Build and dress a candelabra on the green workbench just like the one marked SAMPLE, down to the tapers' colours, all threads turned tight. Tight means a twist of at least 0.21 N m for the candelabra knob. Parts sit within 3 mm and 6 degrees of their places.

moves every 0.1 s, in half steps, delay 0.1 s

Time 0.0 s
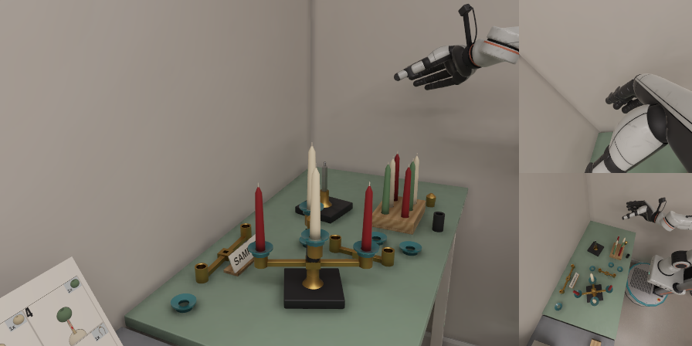C521 R603556592418540541548506588136t521485675i530648677m506649678r482650673l460647646e733524488

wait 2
Ri501500500m501500500r500485502l500497502
Ri503500500m502500500r501441491l502469509
Rm503500500r502417458l509424494
Ri502501500r503434425l510416453
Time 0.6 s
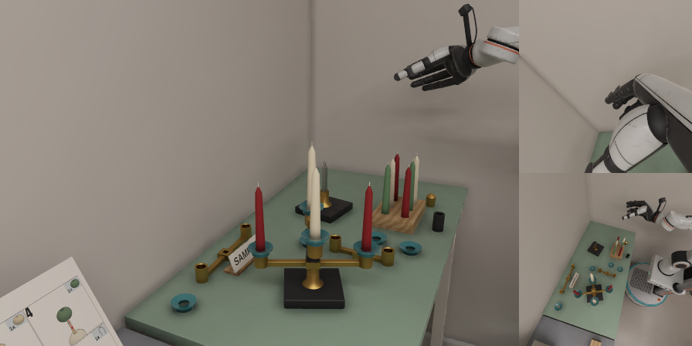C521 R603556592418540541548506588136t521485675i532648677m507649678r483603669l462623654e733524488

Rr502473438l506450436
Rr501496470l501489454
Rl500502481
Ri501499500r500500497l501501494
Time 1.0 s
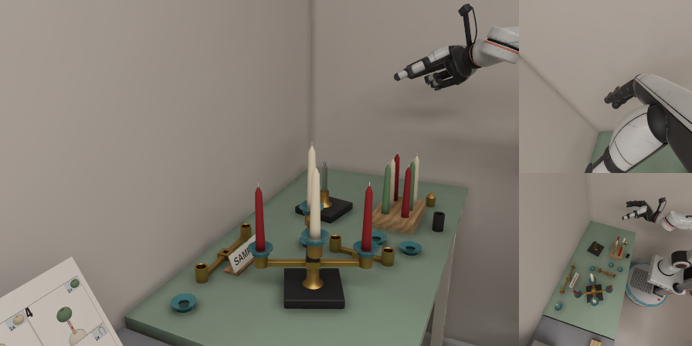C521 R604556592418540541548506588136t521484675i533648677m509649678r485557596l469554590e733524488

R490506497500498498500t500506502i501494501m500494500l501501496
R473516490499492496500t500511501i500490500m500488500
R452530483497488492500t500511501i500494499m500488500
R437542477496484487500t500511500i500496498m500488500
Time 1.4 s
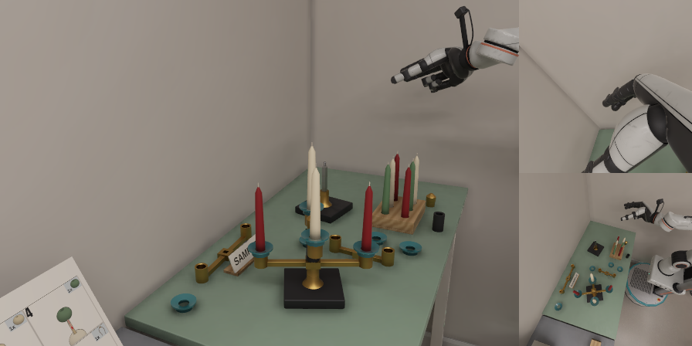C521 R600558590418543538545506589123t522493677i533636680m509640678r485557594l470555585e732523489

R425552471496480485500t500511500i500493499m500488500
R424556469496478483500t500511500i500489500m500488500
R422558467496478483500t500511500i500489500m500488500
R420560468496478483500t500511500i500488500m500488500
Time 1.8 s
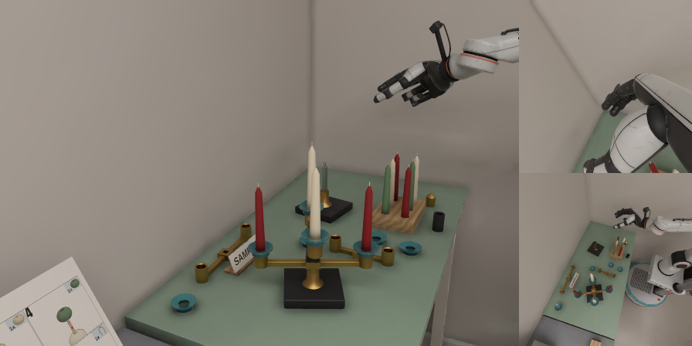C521 R583571583419553525532504595096t522507677i533626678m509624678r485557594l470555585e722520496

R422558469498478484500t500510500i500489500m500488500
R420558466498478484500t500509500i500488500m500488500
R420558466498478484500t500509500i500488500m500488500
R420558466500476484500t500509500i500488500m500495500
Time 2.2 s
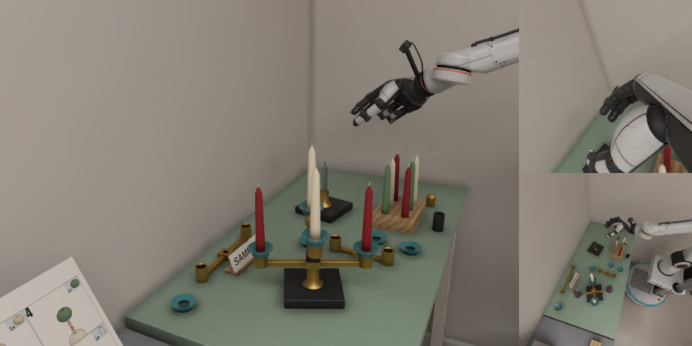C521 R566584575424564512517502598068t522520677i533610678m509608678r485557594l470555585e708518502

R422556467500476484500t500510500i500495500m500495500
R420554464500478486500t500499500m500499500
R420554466502480486500t500506499i500495499m500494499r500500498l500500499
R418554464504480486500t500502500i500497500m500498500r501500500l501500500
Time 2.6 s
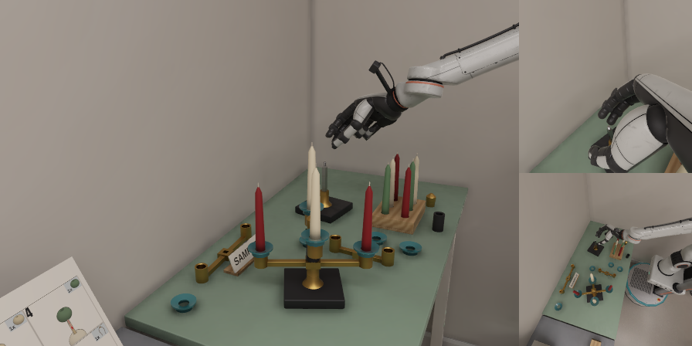C521 R548597567432573500501501600054t522527677i533603678m509602678r485557594l470555585e691519507

R418554466504480486500t500505500r500500501
R418552466504482488500t500507499i500497499m500497499r500501500l501500500
R418552468503484490500t501516497i499492498m500493498r500500496l500500496
R416552466503486492500t500499500i500501500m500501500r500500501l500500501
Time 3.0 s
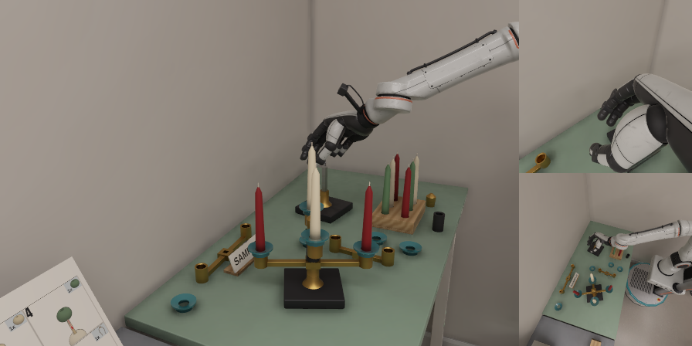C521 R530610560441580493487499599041t522536676i533597677m509598677r486557593l470556584e673524511

R416552468503488494500t499494501r500500502l500500502
R416552468503488494500l500500502
R415554470503488494500
R419556472503490496500
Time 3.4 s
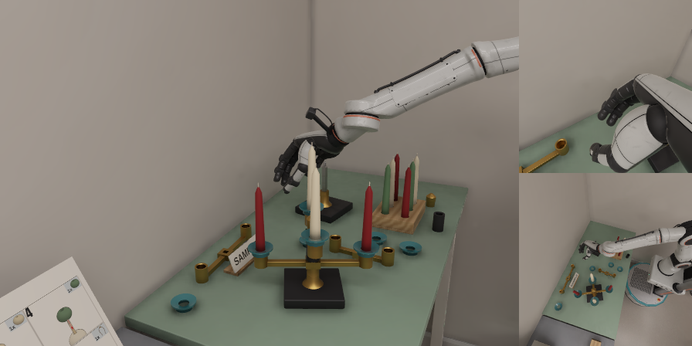C521 R511623552448584489477498597045t521533676i533599678m509600677r486557594l470555585e654533512

R425556475505490497500
R434554478505488495500
R448548482505488495500
R467536491502492498500
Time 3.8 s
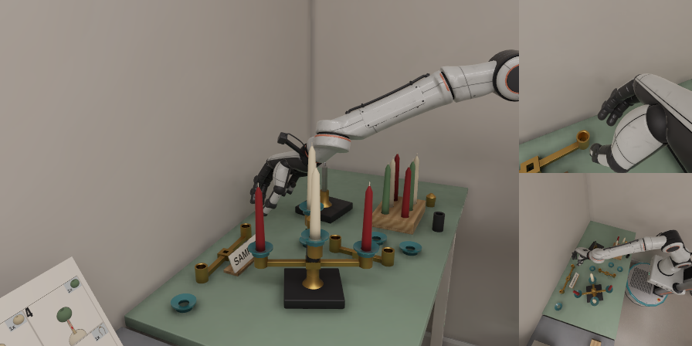C521 R496636547454588487469497595045t521533676i533600678m509600677r486557594l470555585e638547512

R484518496502496500500
hold
hold
R502496502
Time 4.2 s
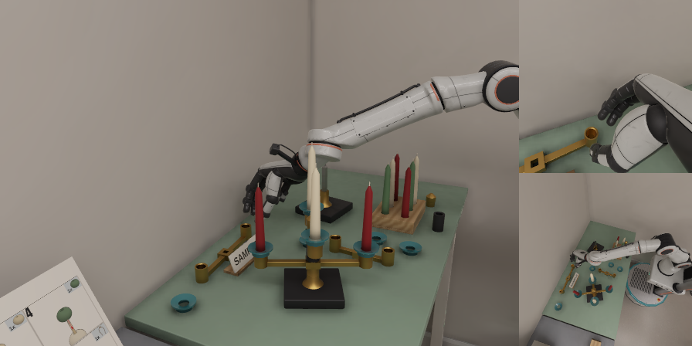C521 R493640545455589487466496594045t521533676i533600678m509600677r486557594l470555585e634552512

hold
R498504500
R492514497498500502500
R487526494
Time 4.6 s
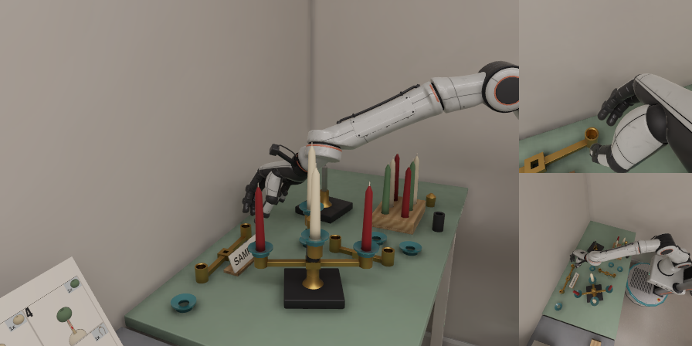C521 R492641545455588487466496594045t521533676i533600678m509600677r486557594l470555585e633553512

R484530496498502502500
R486526496t500505500i500496500m500496500
R490520497500500502500
R494512497t500505500i500496500m500496500
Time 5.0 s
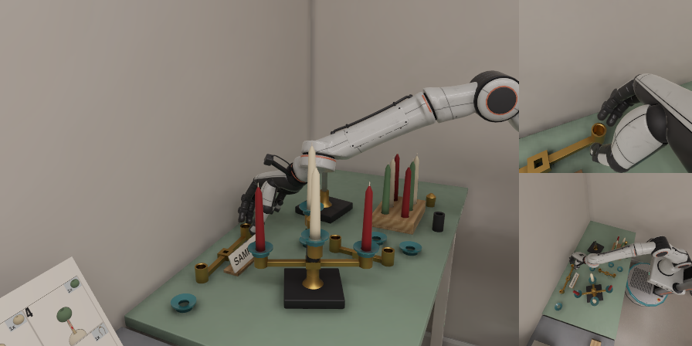C521 R488648544454588486467498594041t521536676i533597678m509598678r486557594l470555585e630558512

R500506500t500504500i500496500m500496500
Ri500496500m500496500
Rt500503500i500501500m500496500
R502498500t500504500m500496500
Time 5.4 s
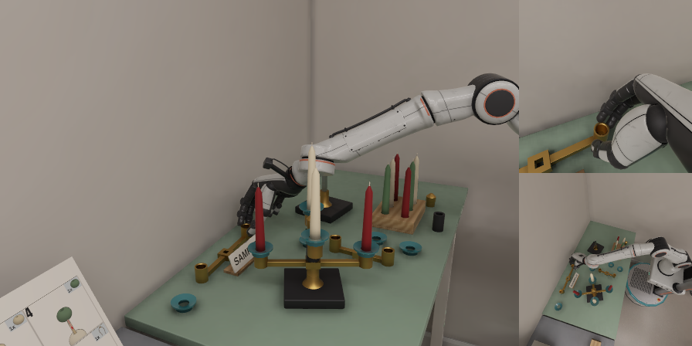C521 R488649544454588486467497594031t521540676i534593678m509592677r486557594l470555585e629559512

Rm500496500
Rt500504500m500501500
Rt500504500
Rt500499500m501500500
R504494501t500506498i500496499m500495499r500500498l501500498
